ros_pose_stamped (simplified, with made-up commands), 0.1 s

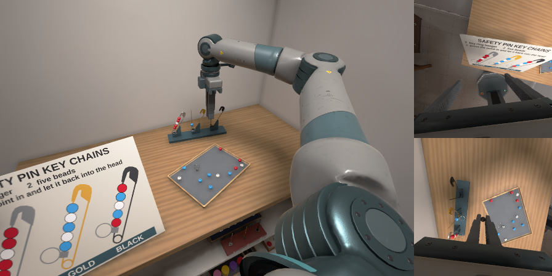R 573 -590 995, -1 1 -100, -85 52 1, 13. L 514 94 1172, 0 0 -100, 0 -100 0, 128. Base. Head -48 37. Camera 114 -67 1402, 54 -59 -60, -74 -67 0
right_pose: {position: {x: 0.5733, y: -0.5904, z: 0.9953}, orientation: {x: 0.490, y: -0.872, z: -0.005, w: 0.001}}
right_gripper: {position: 0.0134}
left_pose: {position: {x: 0.5143, y: 0.0942, z: 1.1717}, orientation: {x: -1.000, y: -0.001, z: 0.001, w: 0.001}}
left_gripper: {position: 0.1280}
base: {forward: 0.0000, left: 0.0000, turn_left: 0.000}
head: {pan: -0.831, tilt: 0.643}

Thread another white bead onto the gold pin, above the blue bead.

right_pose: {position: {x: 0.6332, y: -0.5941, z: 1.0197}, orientation: {x: 0.490, y: -0.872, z: 0.000, w: 0.000}}
right_gripper: {position: 0.0114}
left_pose: {position: {x: 0.5145, y: 0.0943, z: 1.1715}, orientation: {x: -1.000, y: -0.001, z: 0.001, w: 0.000}}
